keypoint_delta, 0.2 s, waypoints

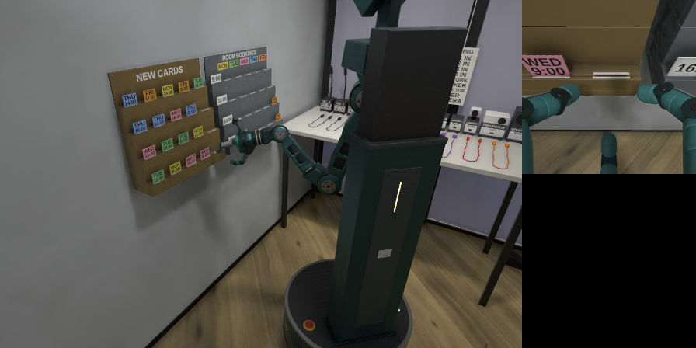R -140 518 1186, -68 57 45, 72 41 56, 68, tips 0 -43 153, 36 21 152, -37 21 153. Base. Camera 1367, 0 46 89, 100 1 0

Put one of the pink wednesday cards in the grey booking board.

R471499465503501502496498497t500500500i499500500m500500500 B500500500
